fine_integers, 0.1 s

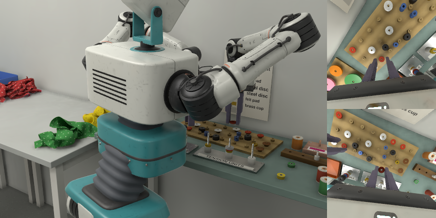R 405 -63 104, 1 1 -100, 45 -89 0, 24. L 379 130 51, 0 -1 -100, -46 -89 0, 33. Base. Camera -616 -873 585, 62 72 -33, 76 -65 0
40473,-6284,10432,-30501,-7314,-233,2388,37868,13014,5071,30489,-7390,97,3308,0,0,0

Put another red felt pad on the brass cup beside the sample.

36446,-9607,10922,-30535,-7313,-61,1695,37856,12989,5086,30501,-7392,105,3308,-15,-1,0
